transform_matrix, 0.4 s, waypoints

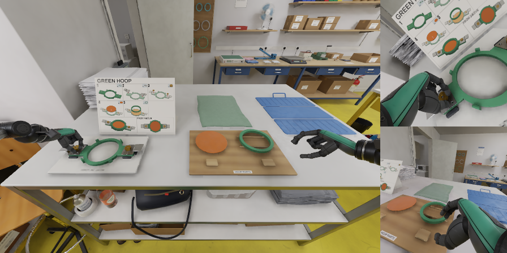R 431 -414 121, 21 58 -79, 97 0 26, 44, tips 15 17 124, 24 76 125, 6 76 125, -10 41 66, -21 39 60. L 503 512 45, 1 0 -100, -100 9 -1, 0, tips 10 -34 126, 26 -53 123, 7 -44 70, -10 -42 62, -21 -41 56. Base. Head 0 38. Camera 85 -2 497, 79 0 -62, 0 -100 0
right matrix: -0.151 0.965 0.212 0.431 0.815 0.000 0.579 -0.414 0.559 0.261 -0.787 0.121; gripper: 0.044; thumb: 0.015 0.017 0.124; index: 0.024 0.076 0.125; middle: 0.006 0.076 0.125; ring: -0.010 0.041 0.066; little: -0.021 0.039 0.060
left matrix: -0.089 -0.996 0.005 0.503 -0.996 0.089 0.001 0.512 -0.001 -0.005 -1.000 0.045; gripper: 0.000; thumb: 0.010 -0.034 0.126; index: 0.026 -0.053 0.123; middle: 0.007 -0.044 0.070; ring: -0.010 -0.042 0.062; little: -0.021 -0.041 0.056
base: 0.000 0.000 0.000
head: -0.001 0.664

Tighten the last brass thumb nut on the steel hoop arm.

right matrix: -0.150 0.966 0.211 0.433 0.816 0.001 0.578 -0.413 0.558 0.259 -0.788 0.121; thumb: 0.014 0.017 0.124; index: 0.024 0.077 0.125; ring: -0.010 0.040 0.066; little: -0.021 0.039 0.059
left matrix: -0.089 -0.996 0.010 0.507 -0.996 0.089 0.002 0.516 -0.002 -0.009 -1.000 0.044; gripper: 0.016; thumb: 0.010 -0.025 0.124; index: 0.020 -0.069 0.125; ring: -0.010 -0.042 0.061
base: 0.001 0.000 0.000
